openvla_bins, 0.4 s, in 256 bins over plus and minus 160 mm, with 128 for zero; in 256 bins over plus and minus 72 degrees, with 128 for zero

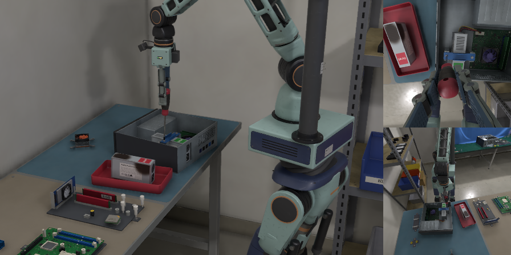R -93 -103 2041, -1 92 38, 22 -37 90, 29. Base. Camera 945, 0 -92 -38

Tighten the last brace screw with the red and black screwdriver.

127 124 126 128 64 101 36 128 128 128
